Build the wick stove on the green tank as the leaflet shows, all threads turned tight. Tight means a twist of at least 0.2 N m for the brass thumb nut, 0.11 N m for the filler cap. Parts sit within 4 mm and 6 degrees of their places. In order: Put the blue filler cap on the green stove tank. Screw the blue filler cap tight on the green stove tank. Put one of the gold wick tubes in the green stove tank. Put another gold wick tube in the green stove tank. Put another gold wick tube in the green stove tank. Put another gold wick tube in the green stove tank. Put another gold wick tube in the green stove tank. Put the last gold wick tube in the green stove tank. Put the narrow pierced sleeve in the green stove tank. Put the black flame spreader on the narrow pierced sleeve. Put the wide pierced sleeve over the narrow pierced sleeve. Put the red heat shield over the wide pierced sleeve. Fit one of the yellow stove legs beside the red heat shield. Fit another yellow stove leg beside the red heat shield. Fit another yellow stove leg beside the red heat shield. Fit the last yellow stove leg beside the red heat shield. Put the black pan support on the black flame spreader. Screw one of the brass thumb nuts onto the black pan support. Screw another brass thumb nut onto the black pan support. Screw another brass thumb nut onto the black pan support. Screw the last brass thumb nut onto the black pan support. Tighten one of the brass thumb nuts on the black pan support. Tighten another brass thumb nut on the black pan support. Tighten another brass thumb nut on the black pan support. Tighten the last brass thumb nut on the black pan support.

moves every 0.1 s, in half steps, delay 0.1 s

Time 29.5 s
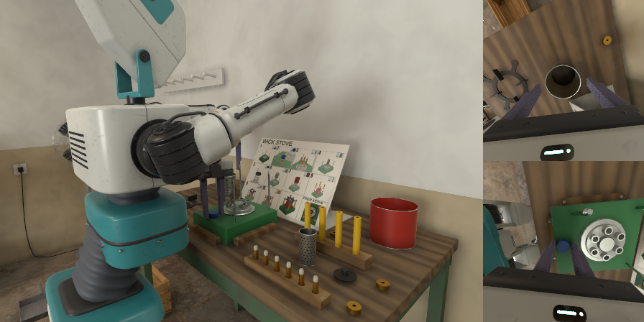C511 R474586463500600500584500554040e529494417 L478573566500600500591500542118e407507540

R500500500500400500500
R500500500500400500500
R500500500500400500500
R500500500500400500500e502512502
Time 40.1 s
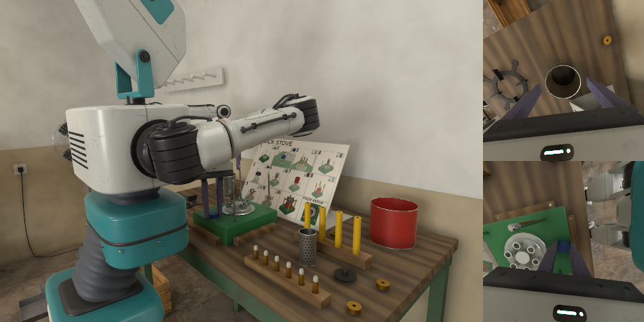C511 R474586463500600500405500470031e533508417 L478573566500600500591500542118e407508540

R500500500500592500500e496482500
R500500500500604500500
R500500500500608500500
R502500500500610500500
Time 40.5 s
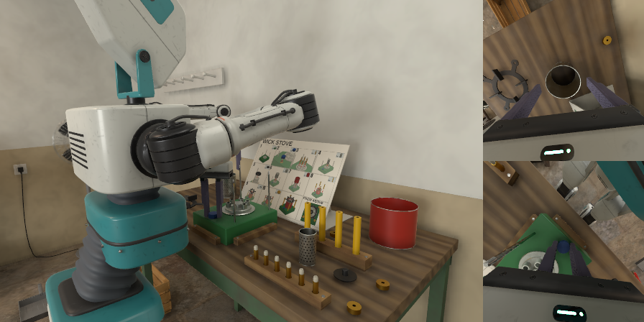C511 R474586463500600500406500534031e532505417 L478573566500600500591500542118e407507540

R502500500500610500500
R500500500500610500500
R500500500500608500500e494480500
R500500500500608500500
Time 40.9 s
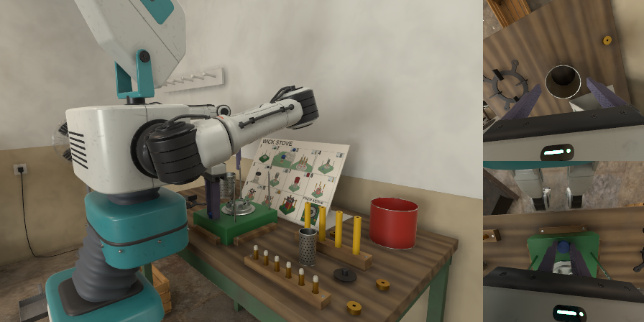C511 R474587463500600500462500592031e532503417 L478573566500600500591500542118e407507540

R500500500500610500500
R500500500500610502500
R500500498500610500500e494480500
R500500498500610500500
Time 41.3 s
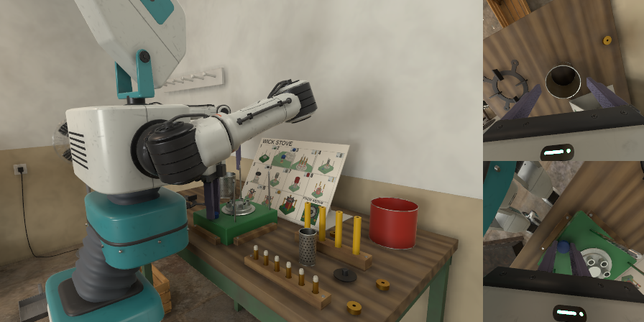C511 R474587463500600500542500591031e531499417 L478573566500600500591500542118e407508540

R500500500500608500500
R500500500500608500500e490478500
R500500500500610502500
R500500498500610500500
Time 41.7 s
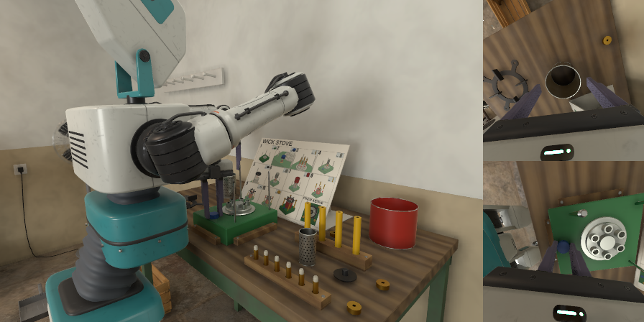C511 R474587463500600500595500530031e529495417 L478573566500600500591500542118e407507540

R500500498500610500500
R498500500500610502500e486472499
R498500500500608502500
R498500500500608500500
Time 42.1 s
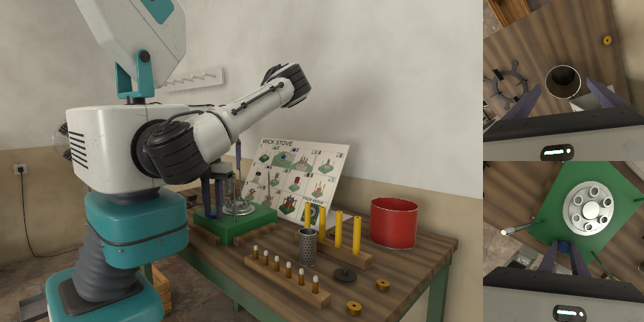C511 R474587463500600500586500449031e526490417 L478573566500600500591500542118e407507540

R498500500500610500500
R500500500500610500500
R500500500500610500500
R500500500500600500500
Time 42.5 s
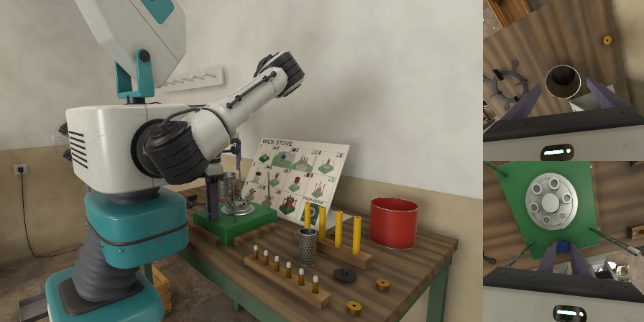C511 R474587463500600500520500402031e522484417 L478573566500600500591500542118e407507540

R500500502500580500500
R500500502502554500500
R500500502502524500500
R500500500500506500500
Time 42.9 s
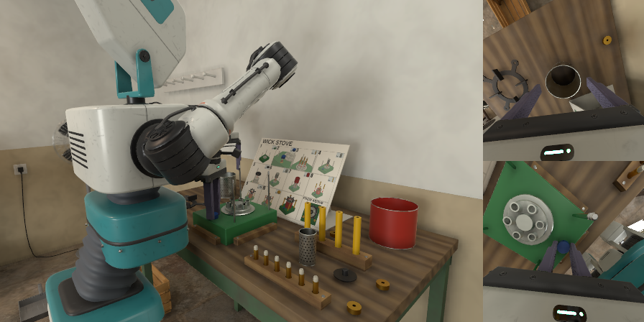C511 R474587463500600500461500408031e519479417 L478573566500600500591500542118e407507540

hold
hold
R500500500500500500510
R500500500500500500509
hold
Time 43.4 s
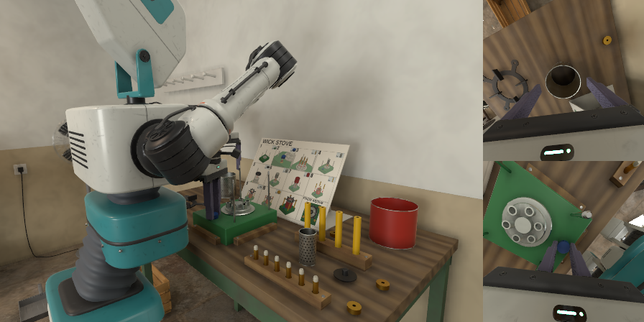C511 R474587463500600500458500409031e518479417 L478573566500600500591500542118e407507540

hold
hold
hold
R500500500500486500500
R500500500500462500500
